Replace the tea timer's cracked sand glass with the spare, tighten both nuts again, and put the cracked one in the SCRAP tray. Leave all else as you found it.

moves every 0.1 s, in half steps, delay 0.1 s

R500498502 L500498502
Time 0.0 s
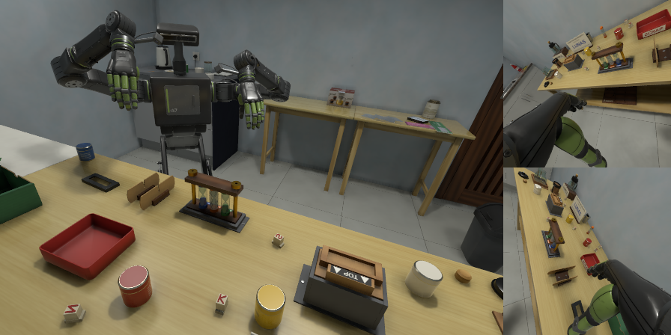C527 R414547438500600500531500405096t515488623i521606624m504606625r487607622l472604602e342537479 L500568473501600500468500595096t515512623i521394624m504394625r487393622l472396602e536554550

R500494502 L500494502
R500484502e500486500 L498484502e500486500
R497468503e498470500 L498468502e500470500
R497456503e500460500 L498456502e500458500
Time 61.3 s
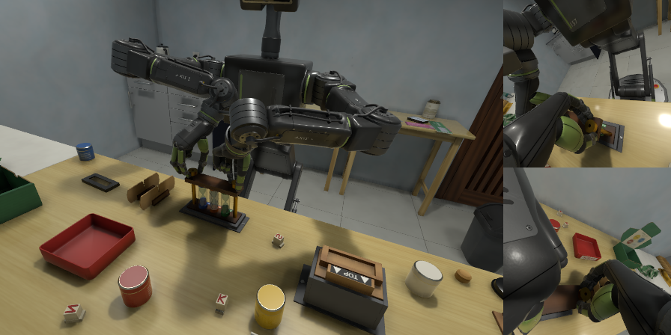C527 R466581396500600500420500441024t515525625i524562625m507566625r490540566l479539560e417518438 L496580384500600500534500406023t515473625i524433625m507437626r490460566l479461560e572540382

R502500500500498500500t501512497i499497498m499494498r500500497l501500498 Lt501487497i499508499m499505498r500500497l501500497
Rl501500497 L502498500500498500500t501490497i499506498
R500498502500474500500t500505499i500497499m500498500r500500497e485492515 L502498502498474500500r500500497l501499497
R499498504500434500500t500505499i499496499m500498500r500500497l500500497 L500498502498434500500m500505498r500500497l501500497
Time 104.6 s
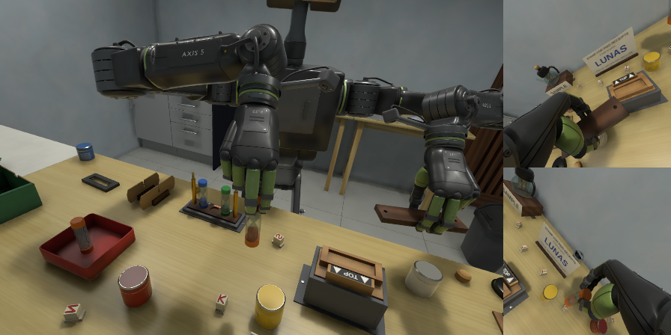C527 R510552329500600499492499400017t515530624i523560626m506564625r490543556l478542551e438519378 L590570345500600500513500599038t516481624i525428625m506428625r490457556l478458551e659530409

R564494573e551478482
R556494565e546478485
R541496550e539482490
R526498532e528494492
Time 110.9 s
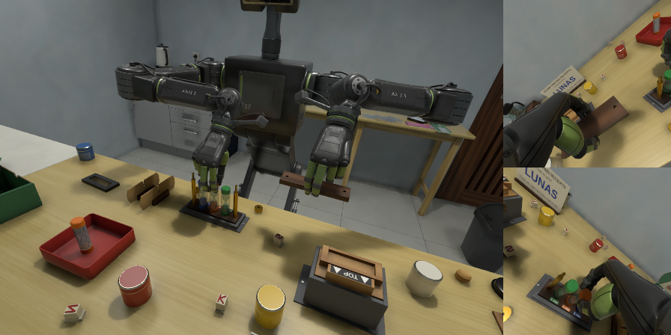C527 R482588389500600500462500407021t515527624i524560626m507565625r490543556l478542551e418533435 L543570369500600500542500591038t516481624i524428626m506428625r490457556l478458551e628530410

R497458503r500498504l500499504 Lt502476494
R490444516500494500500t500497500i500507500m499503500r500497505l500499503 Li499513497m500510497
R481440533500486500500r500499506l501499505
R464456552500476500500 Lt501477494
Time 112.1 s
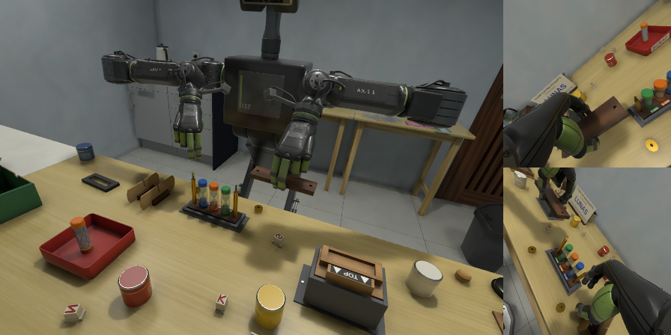C527 R464577415500600500515500401036t515521625i524572626m506572625r490540566l479540559e391530469 L522571376501600500541499591039t515482624i524428625m506428625r490457556l478458551e612528396

R493544513500464500500 L407500531e390484452
R498550508500464500500 L407502531500498500500e386490461
R502554502500466500500 L407502533e388494470
R502562500500476500500 L407502533e388494480
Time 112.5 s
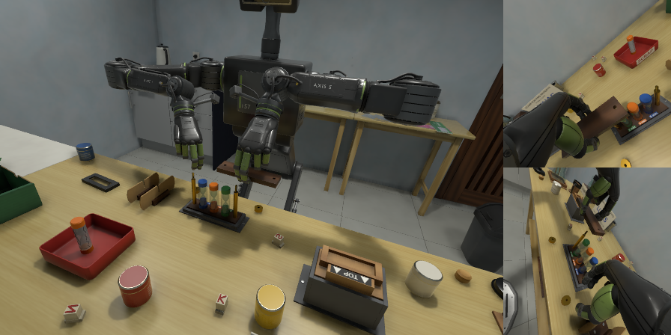C527 R463588417500600500541500409036t515521625i524572626m506572625r490540566l478539560e387536479 L501572383501600500539500592039t515482624i524428625m506428625r490457556l478458551e589524385

R500564502500488500500 L412504530498498500500e392492489
R502552502 L428512523
R502534500 L447520519
R504516501498500500500 L473524511
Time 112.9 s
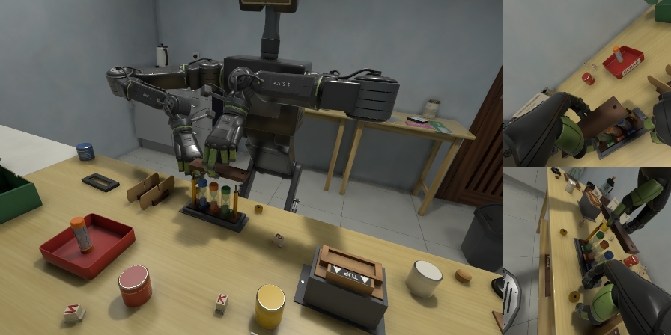C527 R462601417500600500549500413036t515521625i524572626m506572625r490540566l478539560e387543480 L482575389501600500538500592039t515482624i524428625m506428625r490457556l478458551e563524382

L493522505
R503498503500500500500 L502514500
hold
hold
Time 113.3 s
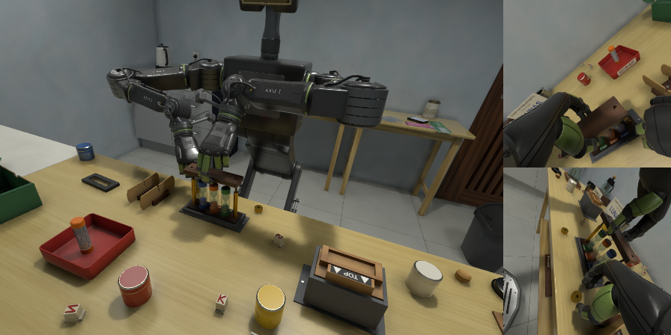C527 R463601417500600500549500413036t515521625i524572626m506572625r490540566l478539560e387543480 L480579389501600500539500592039t515482624i524428625m506428625r490457556l478458551e561526382

hold
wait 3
R504498499 L506498501
L506498499
hold
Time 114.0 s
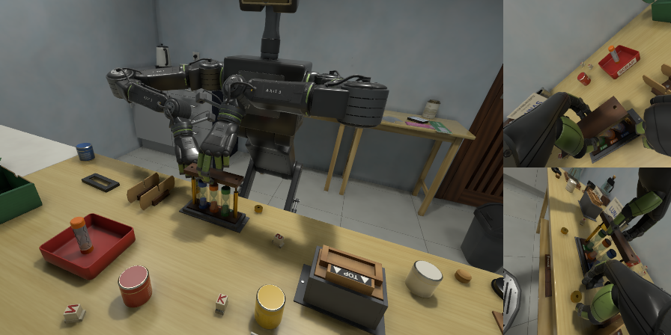C527 R463601417500600500549500413036t515521625i524572626m506572625r490540566l478539560e387543480 L481579389501600500539500592039t515482624i524428625m506428625r490457556l478458551e561526382

hold
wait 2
L503502503500504500500
L503504503
L502504500
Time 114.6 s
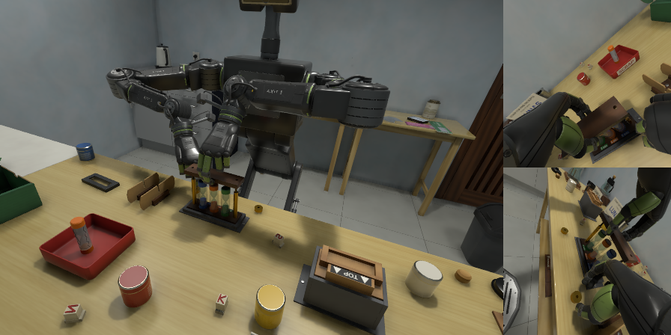C527 R463601417500600500549500413036t515521625i524572626m506572625r490540566l478539560e388543480 L481579389501600500540500592039t515482624i524428625m506428625r490457556l478458551e562527382

L502504500
L502504502
L502504502
L503504503
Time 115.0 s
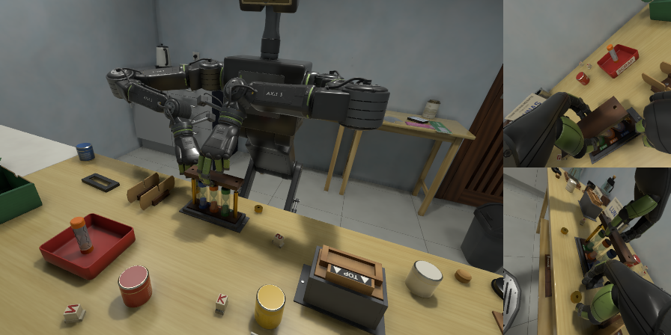C527 R463601417500600500549500413036t515521625i524572626m506572625r490540566l478539560e388543480 L481580389501600500540500592039t515482624i524428625m506428625r490457556l478458551e562527382

L504502501
L502500500
hold
hold
hold
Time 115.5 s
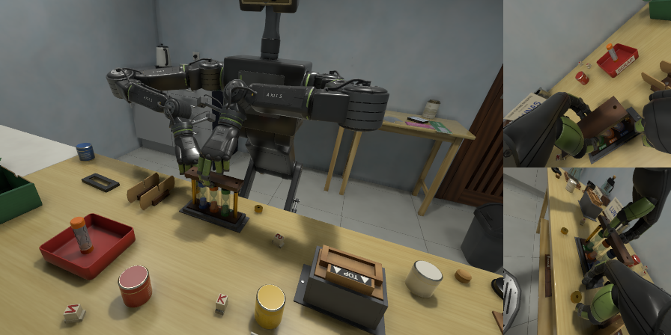C527 R463601417500600500549500413036t515521625i524572626m506572625r490540566l478539560e388543480 L481581389501600500540500592039t515482624i524428625m506428625r490457556l478458551e562528381

hold
L504500501
L504504501
L502508500
L502508500
L502508502
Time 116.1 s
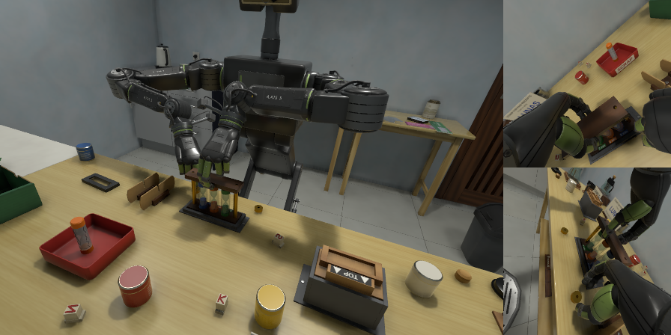C527 R463601417500600500549500413036t515521625i524572626m506572625r490540566l478539560e388543480 L481583389501600500540500592039t515482624i524428625m506428625r490457556l478458551e562529381

L503508503
L503508503
L502508500
L502506500
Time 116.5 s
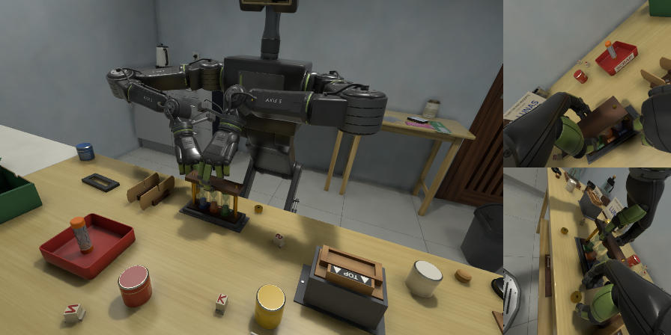C527 R463601417500600500549500413036t515521625i524572626m506572625r490540566l478539560e388543480 L481585389501600500540500592039t515482624i524428625m506428625r490457556l478458551e562530381

hold
L504498501
hold
L502498500
Lt501477495i499511498
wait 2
Lt500487498i499506499m500506498
L502498500500502500500t500499500i500501500m500501500
Lt500502500i500498500m500498500
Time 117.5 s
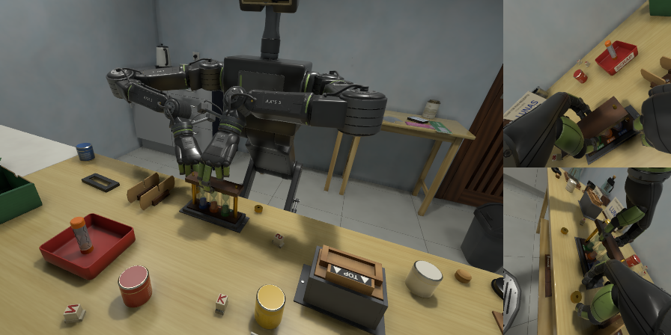C527 R463601417500600500549500413036t515521625i524572626m506572625r490540566l478539560e388543480 L481585389501600500540500592039t515482624i524428626m506428625r490457556l478458551e562530381

L503496503t500503500i500496500m500496500
L503478503t500508500i500490500m500490500r500501502l500501501
L506458501t500495500i500502500m500502500r500503510l501503509
L523448505500508502500t500488499i499508499m500507499r500503509l501502508
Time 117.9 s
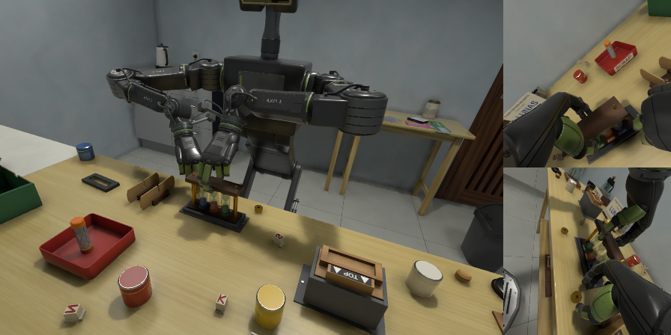C527 R463601417500600500549500413036t515521625i524572626m506572625r490540566l478539560e388543480 L481584389501600500541500591049t515486625i524422626m506423625r490457556l478459551e562530381

L545450512502518502500t500494500i499505500m500504500r500501507l500501506
L570464517502528500500t500496499i500503499m500502499r500500502l500500502
L586480520500534500500t501490498i500506499m500505499r500500498l500500499
L590490519500536502500t500497500i500502500m500502500r499500500l501500500
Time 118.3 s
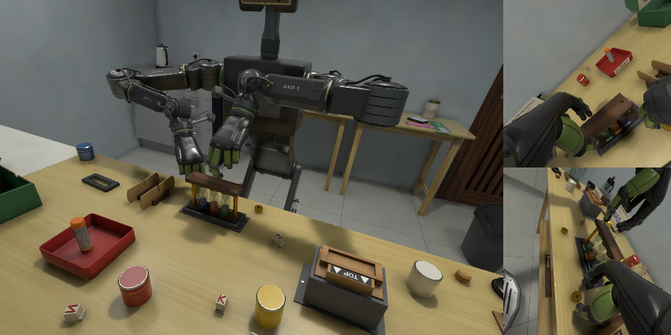C527 R463601417500600500549500413036t515521625i524572626m506572625r490540566l478539560e388543480 L490574391500600500552500586036t515479624i523428625m506427625r490460566l478461559e574525382

L584496520502536500500t500492499i499504500m500504500r500500498l500500498e622506532
L572506517502536500500t499506501i500497501m500498501r500500502l500500501e608510539
L556518514502536500500
L539526510502536500500t500506501
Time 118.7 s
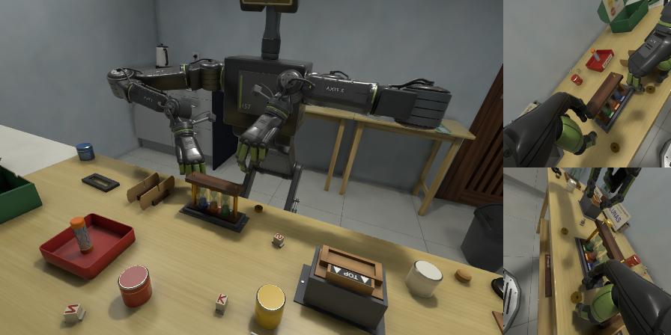C527 R463601417500600500549500413036t515521625i524572626m506572625r490540566l478539560e388543480 L507574395500600499573500569026t515472623i523432625m506431625r490460565l478461558e600527389

L523528507500536502500
L513534505500536502500
L509540504500536500500
L504546501500536500500
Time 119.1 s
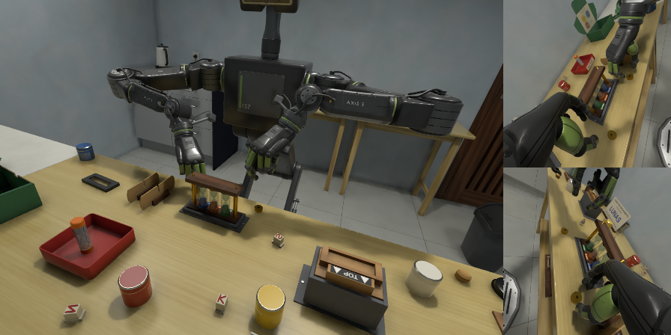C527 R463601417500600500549500413036t515521625i524572626m506572625r490540566l478539560e388543480 L513581396500600500589500547034t515478624i523429626m506429625r490460566l478461560e612533395

L502548500500534502500
L502556500500524502500
L502562502500512500500
L502552502e497514497
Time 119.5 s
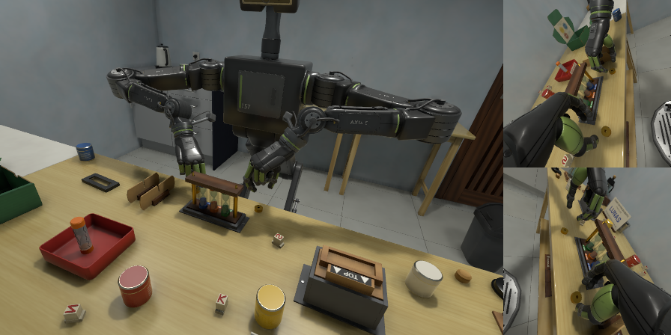C527 R463601417500600500549500413036t515521625i524572626m506572625r490540566l478539560e388543480 L514592396500600500597500525034t515478624i523429626m506429625r490460566l478461560e614538397

L500534502500502500500e497506497
L500514502e498506500
hold
hold
